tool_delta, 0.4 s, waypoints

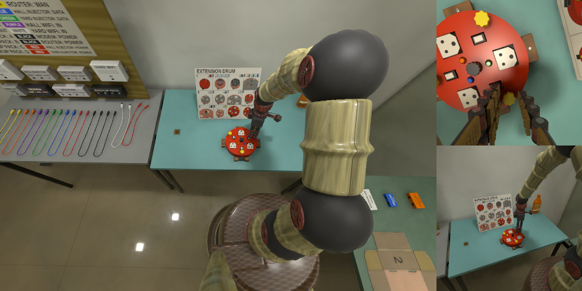R 183 794 479, 1 100 0, 29 -1 96, 28. Base. Camera 856, 0 89 45, 100 0 0

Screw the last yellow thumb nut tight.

R500500500500501392500
